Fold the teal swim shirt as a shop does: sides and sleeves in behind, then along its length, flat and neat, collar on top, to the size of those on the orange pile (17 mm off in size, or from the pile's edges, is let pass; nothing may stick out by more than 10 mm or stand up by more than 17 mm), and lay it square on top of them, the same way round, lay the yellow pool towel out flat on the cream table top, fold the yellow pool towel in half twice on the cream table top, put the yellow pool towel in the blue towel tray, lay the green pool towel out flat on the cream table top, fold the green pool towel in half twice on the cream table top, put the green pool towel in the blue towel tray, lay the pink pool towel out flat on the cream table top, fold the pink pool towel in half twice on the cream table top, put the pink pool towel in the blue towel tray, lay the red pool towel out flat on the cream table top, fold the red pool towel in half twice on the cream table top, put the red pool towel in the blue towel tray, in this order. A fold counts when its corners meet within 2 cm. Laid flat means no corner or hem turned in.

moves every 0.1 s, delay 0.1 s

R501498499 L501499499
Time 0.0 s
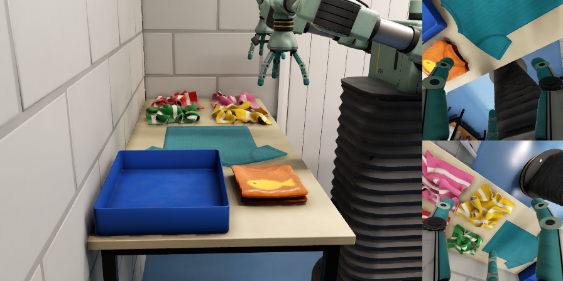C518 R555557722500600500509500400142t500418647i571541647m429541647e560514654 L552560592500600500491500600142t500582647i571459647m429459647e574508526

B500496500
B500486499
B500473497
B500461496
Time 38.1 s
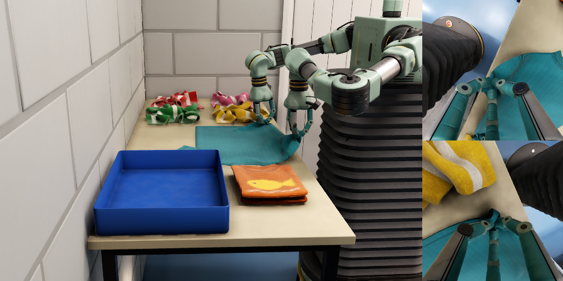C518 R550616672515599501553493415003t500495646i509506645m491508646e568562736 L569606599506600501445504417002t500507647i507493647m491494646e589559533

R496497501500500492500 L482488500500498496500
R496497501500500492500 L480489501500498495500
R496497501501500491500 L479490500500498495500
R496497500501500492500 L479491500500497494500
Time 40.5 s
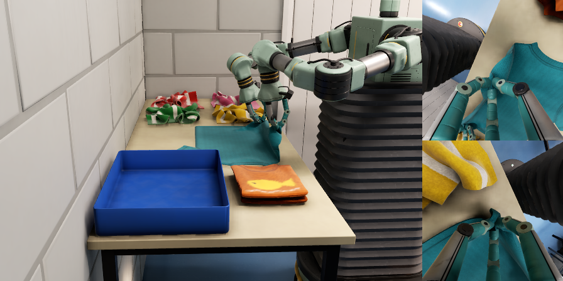C518 R546615672538593503550482415003t500495646i509506645m491508646e562558730 L552599599520598502451512413002t500507647i507493647m491494646e578551540

R519499502 L518498501 B513500499
R520499502 L519499501 B514500499
R521499502 L520499502 B515500500
R522499502 L522499502 B516500500
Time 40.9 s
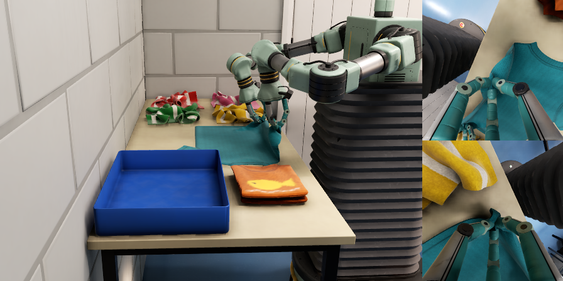C518 R546615673538593503550482415003t500495646i509506645m491508646e558560732 L551599599520598502451512413002t500507647i507493647m491494646e574552538

R523499501 L523499502 B517500500
R523499501 L524499501 B517500500
R523499502 L524499501 B516500500
R524498502 L524498501 B516500500
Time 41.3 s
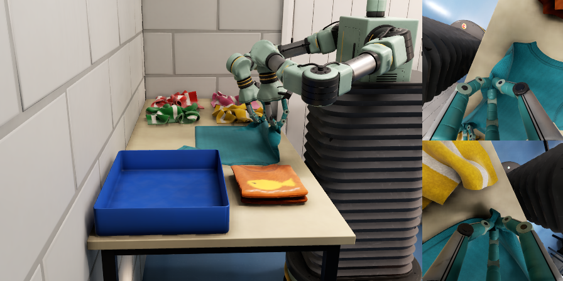C518 R545615672538593503550482415003t500495646i509506645m491508646e553562735 L551599599520598502451512413003t500507647i507493647m491494646e569554536

R524498502 L524498502500500499500 B516500500
R523499502 L523498502 B516500500
R521499502 L521499502 B515500500
R521499502 L521499501 B514500500
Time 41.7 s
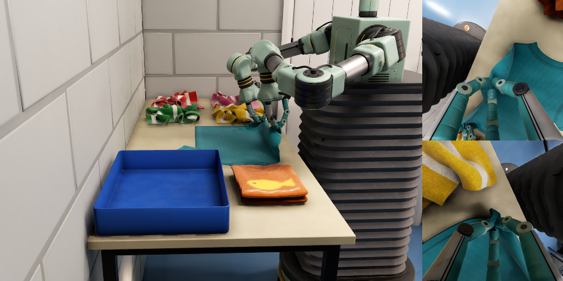C518 R546615672538593503550482415003t500495646i509506645m491508646e548564737 L552599599520598502451512413003t500507647i507493647m491494646e564555534

R520499501e505509503 L520499501 B513500500
R519499501e505509502 L519499501 B512500500
R516499501 L516499501e503508500 B511500500
R514499501 L514499501 B509500499
